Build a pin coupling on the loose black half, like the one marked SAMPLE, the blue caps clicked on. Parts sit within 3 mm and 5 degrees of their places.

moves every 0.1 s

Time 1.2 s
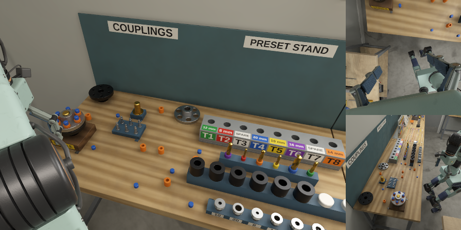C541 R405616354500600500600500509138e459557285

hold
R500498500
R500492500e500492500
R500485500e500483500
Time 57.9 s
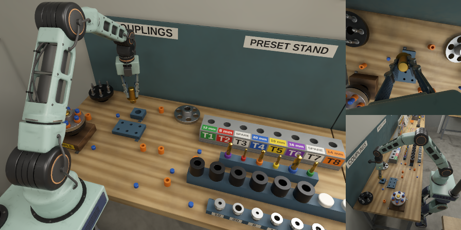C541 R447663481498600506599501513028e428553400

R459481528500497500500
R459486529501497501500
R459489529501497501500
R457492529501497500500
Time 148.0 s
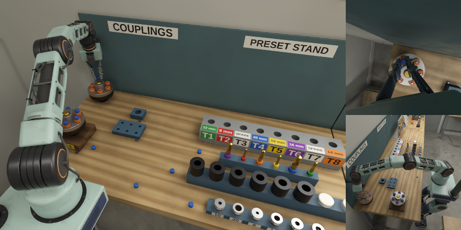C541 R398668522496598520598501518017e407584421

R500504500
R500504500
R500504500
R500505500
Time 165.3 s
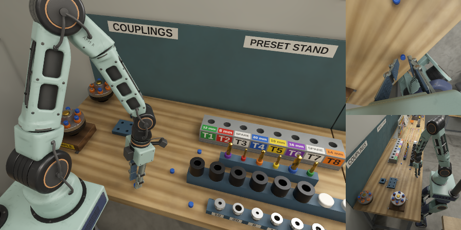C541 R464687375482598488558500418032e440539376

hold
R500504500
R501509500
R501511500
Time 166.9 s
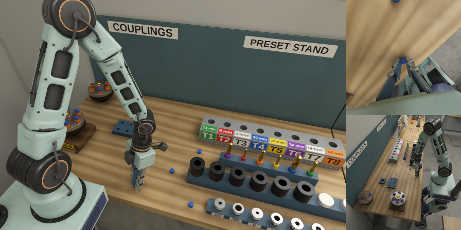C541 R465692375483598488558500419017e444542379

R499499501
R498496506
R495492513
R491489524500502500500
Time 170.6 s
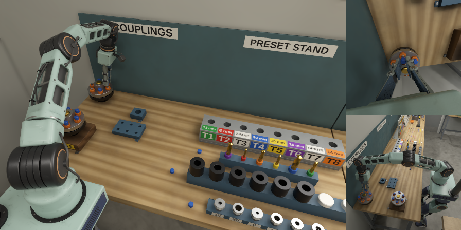C541 R413668509478598503483500401016e412583421

R501504500
R500505500
R500504500
R500504500
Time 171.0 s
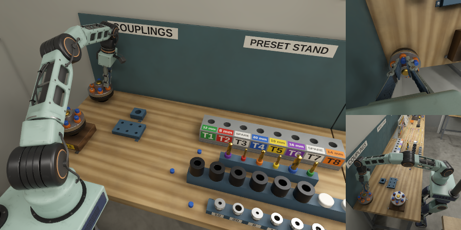C541 R413670509478598503483500401016e412584422

R500503500
R500503500
hold
hold
hold
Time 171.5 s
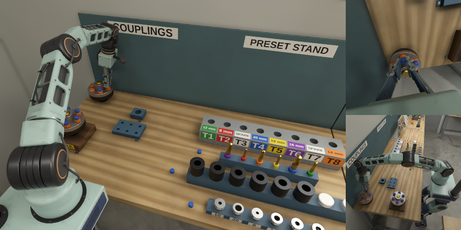C541 R413671509478598503483500401016e412584422

R500501501
R500503500
R500505500
R500506500
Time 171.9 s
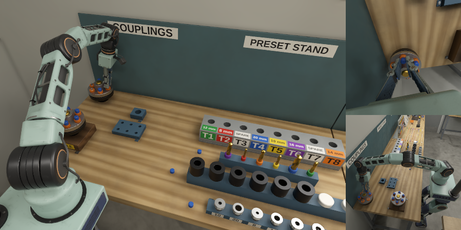C541 R413671509478598503483500401016e412585422

R500508500
R500511500
R500513501
R500514501
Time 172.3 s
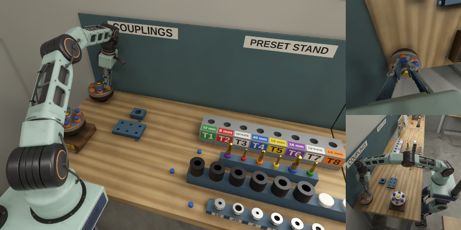C541 R413671509478598504484500401016e412585422

R500517501
R500519501
R500520501
R500502502
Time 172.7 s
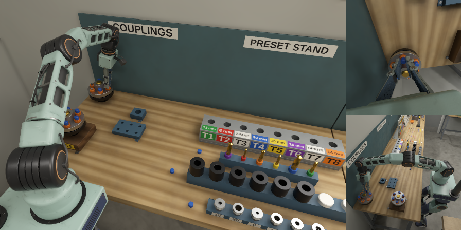C541 R413672509478597504484501401017e412585422

hold
R500502501
hold
hold
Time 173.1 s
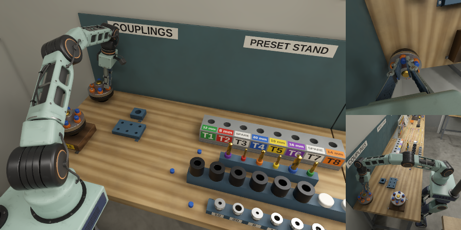C541 R413672509478598503483500401016e412585422

hold
R500501500
hold
hold
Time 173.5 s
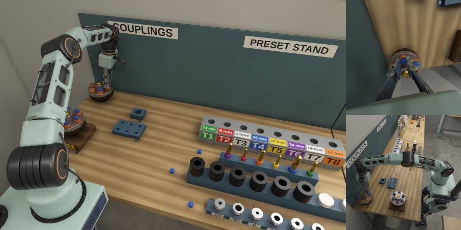C541 R413672509478598503483500401016e412585422

hold
R500500500
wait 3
R500500500500500500510
R500500500500500500509
hold
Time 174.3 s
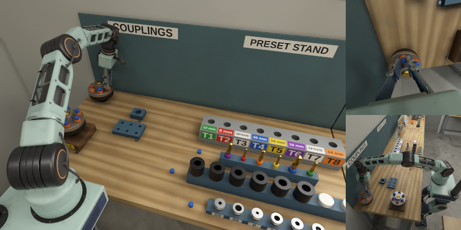C541 R413672509478598503483500401024e412585422

hold
R500498500
R500491500
R502485497500499500500
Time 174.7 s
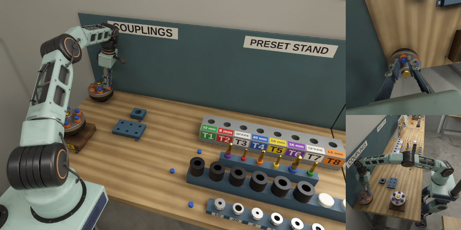C541 R413670509478598503483500401026e412584422

R511485485500496500500
R520491471499493499500
R527497462500491498500
R529502458500489498506
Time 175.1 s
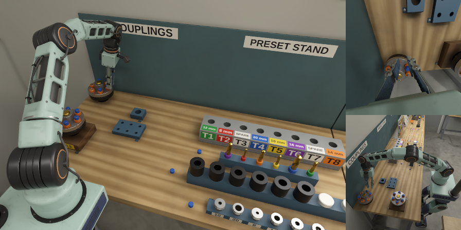C541 R421666498480598502493500400026e413572416

R530504456499488498500
R531505456499488497500
R531506457499488497500
R531507456499488497500
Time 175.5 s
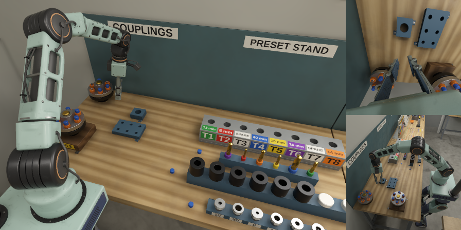C541 R435668479483599499511501401032e416560407

R530507457500488497500
R531507457500488497500
R531507456500488498500
R530507457500488498500e509488486
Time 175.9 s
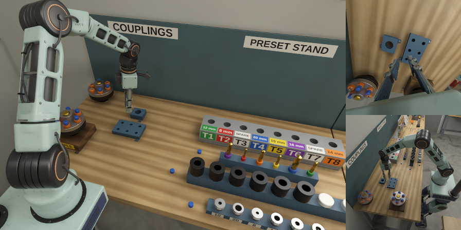C541 R449671460487599497529501404032e421552399

R530508457500488497500
R530508458500488497500
R531508457500488498500
R530508457500488498500
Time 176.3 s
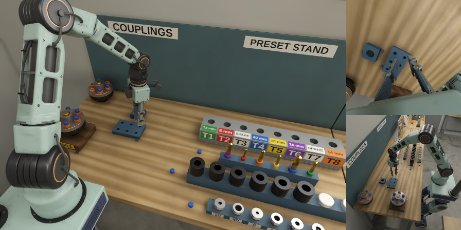C541 R462675441491600496546501411032e426547393

R530509457500488497500
R530509457501488497500
R531509457501488498500
R531510456501488498500
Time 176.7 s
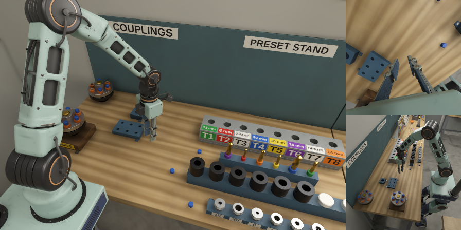C541 R476679422495600497562501421032e434543386

R531511457501488498500
R530511457501488498500
R528511459501488498500
R526511462501488498500
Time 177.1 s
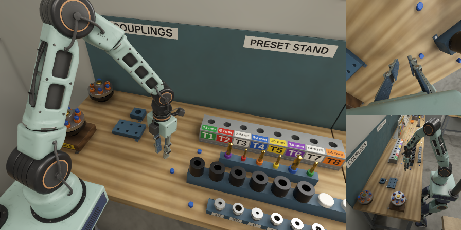C541 R489684403498600499575501434032e444543380

R522510469501490498500
R517509476501493499500
R511508485500496499500
R506506491
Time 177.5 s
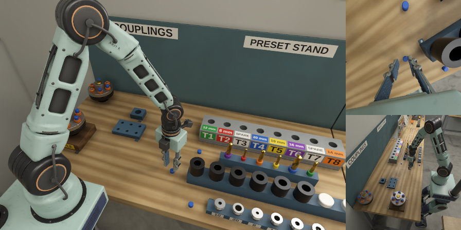C541 R497688392499600501582501443032e452544376

R502503496
hold
hold
R500501501
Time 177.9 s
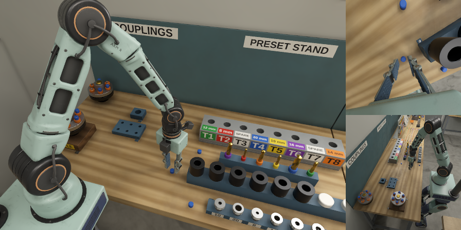C541 R497688391500600500582500443032e453544376

R500504500
R500508500
R500510500
R500509500
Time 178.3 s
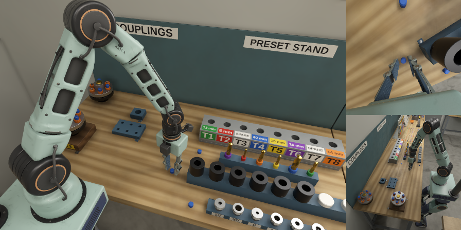C541 R498692391500600500582500443032e455546377

R500506500
R500503500
hold
hold
R500500500500500500468
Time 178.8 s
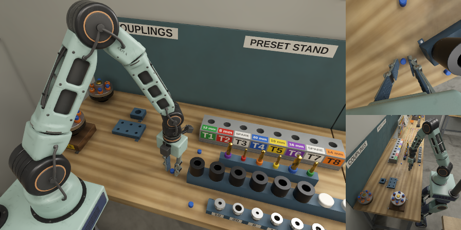C541 R498693391500600500582500443032e456547378

hold
hold
hold
hold
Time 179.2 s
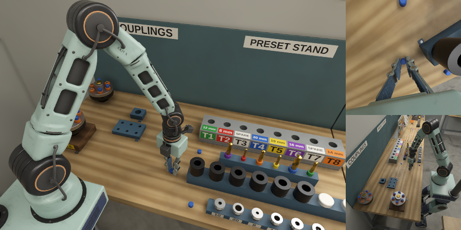C541 R498693391500600500582500443017e456547378

hold
R499499501
R496496505
R491492510
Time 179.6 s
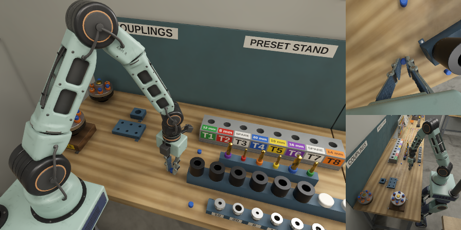C541 R497692392500600500582500443017e455546378

R482489519
R475487527500499500500
R470487533500498500500
R467487536
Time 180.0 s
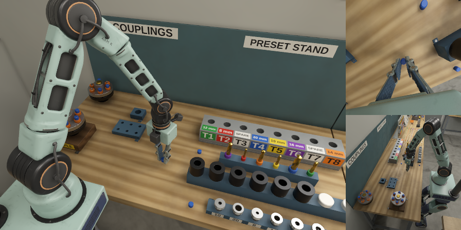C541 R487687403500600500583500444017e445543380

R467488537500498501500
R467488537
R466489537500499500500
R465489538501498500500
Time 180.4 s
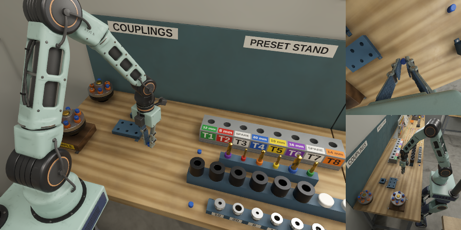C541 R472682419500600499584500446017e434541383

R466489538e477500508
R466490537500498501500e478502509
R465491537
R466490537500498500500
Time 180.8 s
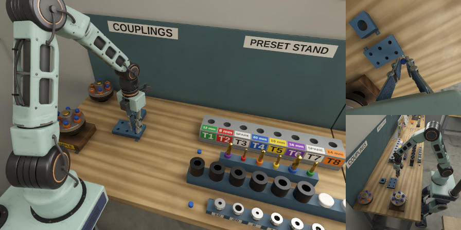C541 R456677436500600499586500449017e424542386

R466490538501498500500
R466491537501498501500
R466491538
R466492538500498500500
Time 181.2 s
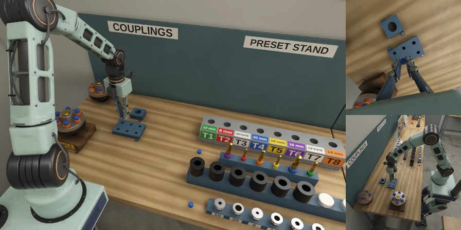C541 R441673452499600499587500451017e417545391

R466492538
R466492537501498500500
R466492537
R466493538501498501500
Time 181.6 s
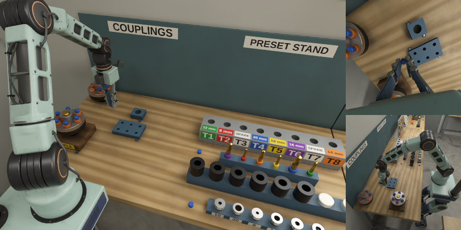C541 R425669469500600499588500453017e410550397

R466494538
R466495538500498500500
R465495538
R466496537501498500500
